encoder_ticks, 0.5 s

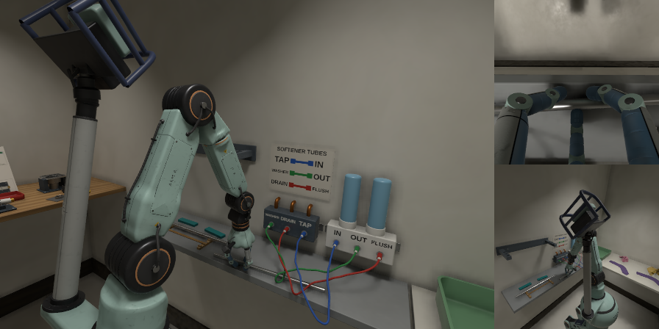R joints 9 6 136 9 20 -78, 326 -50 22, 13 0 -99, 49 87 7, 30, tips 0 -23 146, 20 12 146, -20 12 147. Torso joints 170. Base. Camera -346 -463 542, 84 51 -19, 52 -85 4
2153,2119,3597,2153,2271,1160,30,0,-23,146,20,12,146,-20,12,147,170,0,0,2048

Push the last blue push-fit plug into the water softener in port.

2149,2130,3580,2144,2280,1173,29,0,-23,146,21,12,146,-18,11,147,170,0,0,2048
